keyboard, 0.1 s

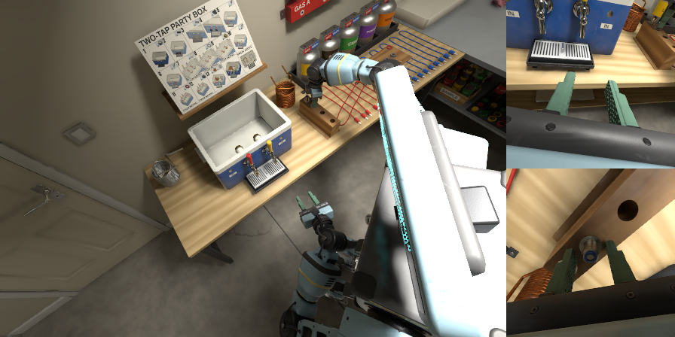R 166 955 871, 0 100 1, 5 1 -100, 40. L 62 896 329, -34 36 87, 94 2 35, 41. Base. Camera 1079, -14 87 46, 99 16 0

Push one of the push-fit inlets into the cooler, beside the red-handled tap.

R> f1
